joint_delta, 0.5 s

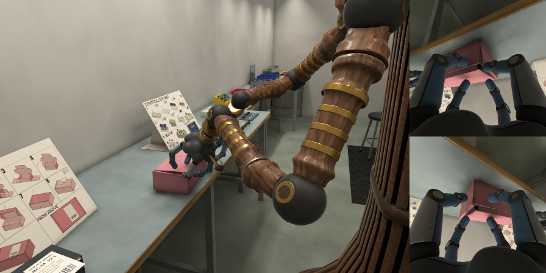R joints 58 58 -113 119 23 -64 0, 647 -96 893, 54 24 -81, 15 92 37, 73, tips 0 -45 179, 44 0 179, 0 47 178, -45 0 179. L joints 69 35 -105 121 16 -76 -20, 641 108 901, 57 -18 -80, -22 91 -36, 54, tips 0 30 171, 43 0 178, -1 -44 178, -42 0 178. Torso joints 435. Base. Camera 179 1040 1362, 36 -88 -31, -93 -36 -4

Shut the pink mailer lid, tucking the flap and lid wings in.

R491495486483476500494501t500500500i500500500m501500501r500500500 L504500474477479523496539t500539511i502500500m500498500r497500501 T498 B500500500
